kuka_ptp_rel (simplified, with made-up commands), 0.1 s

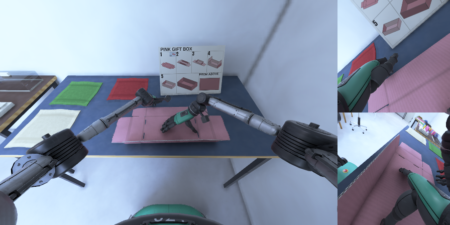R joints 60 26 -75 62 100 -64 -66, 488 -64 1, -14 -3 -99, -1 100 -3, 96, tips 21 -32 114, 26 140 102, 6 149 107, -17 141 101, -37 122 88. L joints 52 16 -59 62 22 -57 46, 633 93 15, -1 1 -100, -100 -1 1, 0, tips 64 -96 79, 23 -80 105, 5 -81 111, -13 -78 105, -32 -69 91. Torso joints 301. Base. Head 0 44. Camera 111 0 575, 67 0 -74, 0 -100 0

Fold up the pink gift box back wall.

R: SET_middle({middle_x -1.5, middle_y 0.1, middle_z -1.1})
L: PTP_REL {A1 -0.12, A2 0.44, A3 0.13, A4 1.15, A5 0.00, A6 -0.71, A7 0.16}
L: SET_middle({middle_x -0.1, middle_y -1.2, middle_z -0.2})
